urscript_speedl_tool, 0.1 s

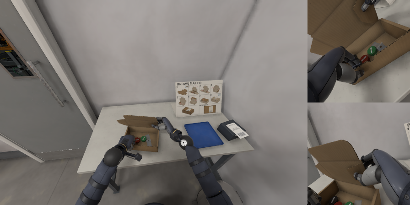R -3 521 416, -86 44 27, 6 -45 89, 2, tips 15 40 123, 22 58 125, 4 56 125, -12 55 121, -27 58 109. L -134 620 324, 3 98 20, -14 20 -97, 0, tips 16 -40 124, 23 -52 125, 5 -52 125, -12 -51 122, -28 -53 109. Base. Camera 1456, 0 64 77, 100 0 0

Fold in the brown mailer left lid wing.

speedl(in_tool([-0.021, 0.061, -0.007, 0.32, 0.03, 0.59]), a=5) # right
rq_move(254) # right
set_thumb([0.010, 0.008, -0.008]) # right
set_index([0.000, 0.000, 0.000]) # right
set_middle([0.000, 0.000, 0.000]) # right
set_ring([0.000, 0.000, 0.000]) # right
set_little([0.000, 0.000, 0.000]) # right
speedl(in_tool([0.046, 0.034, -0.007, -0.01, -0.04, -0.19]), a=5) # left
rq_move(255) # left
set_thumb([0.000, 0.000, 0.000]) # left
set_index([0.000, 0.000, 0.000]) # left
set_middle([0.000, 0.000, 0.000]) # left
set_ring([0.000, 0.000, 0.000]) # left
set_little([0.000, 0.000, 0.000]) # left
set_base([0.000, 0.000, 0.00])
